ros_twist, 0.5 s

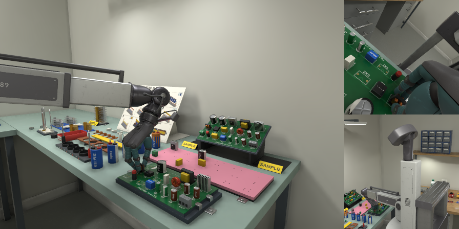R 549 -217 30, 5 0 -100, -99 -14 -5, 13, tips 15 33 121, 23 61 123, 6 61 123, -8 28 66, -17 31 57. Base. Camera 204 -771 312, 64 74 -18, 76 -65 0

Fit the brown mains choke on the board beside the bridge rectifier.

twist: {linear: {x: -0.001, y: 0.000, z: -0.004}, angular: {x: 0.00, y: 0.00, z: 0.00}}
gripper: {position: 0.018}
thumb: {thumb_x: -0.004, thumb_y: -0.017, thumb_z: 0.001}
index: {index_x: 0.001, index_y: 0.011, index_z: 0.001}
middle: {middle_x: 0.000, middle_y: 0.014, middle_z: 0.001}
ring: {ring_x: 0.000, ring_y: 0.000, ring_z: 0.000}
little: {little_x: 0.000, little_y: 0.000, little_z: 0.000}
cmd_vel: {linear: {x: 0.000, y: 0.000}, angular: {z: 0.000}}
